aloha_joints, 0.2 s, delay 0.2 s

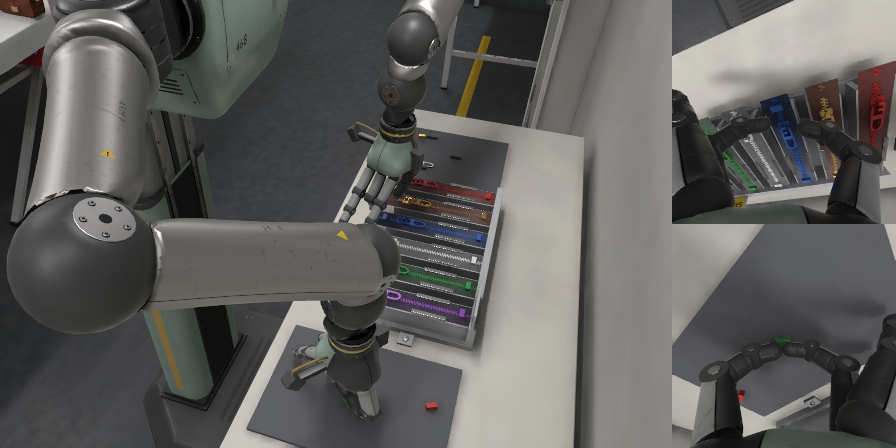R joints 92 64 -122 119 -62 -12 -1, 385 -329 15, -2 3 -100, -79 61 4, 0, tips 0 -11 129, 23 101 130, 0 6 130, -23 102 130. L joints 97 15 -115 124 -65 -7 83, 348 37 76, -2 -3 -100, 39 92 -4, 27, tips 0 23 129, 23 -101 131, 0 -21 130, -23 -99 132. Torso joints 807. Base. Camera 511 -760 761, -23 70 -67, 95 31 0
[1.694, 0.267, -2.010, 2.167, -1.128, -0.118, 1.441, 0.21, 0.000, 0.023, 0.129, 0.023, -0.101, 0.131, 0.000, -0.021, 0.130, -0.023, -0.099, 0.132, 1.599, 1.124, -2.131, 2.073, -1.080, -0.206, -0.026, 0.00, 0.000, -0.011, 0.129, 0.023, 0.101, 0.130, 0.000, 0.006, 0.130, -0.023, 0.102, 0.130, 0.807, 0.000, 0.000, 0.000]

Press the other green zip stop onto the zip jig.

[1.692, 0.263, -2.010, 2.164, -1.128, -0.118, 1.444, 0.21, 0.000, 0.023, 0.129, 0.023, -0.103, 0.128, 0.000, -0.021, 0.130, -0.023, -0.102, 0.129, 1.598, 1.125, -2.131, 2.073, -1.079, -0.206, -0.027, 0.00, 0.000, -0.008, 0.129, 0.023, 0.100, 0.131, 0.000, 0.002, 0.129, -0.023, 0.100, 0.130, 0.807, 0.000, 0.000, 0.000]
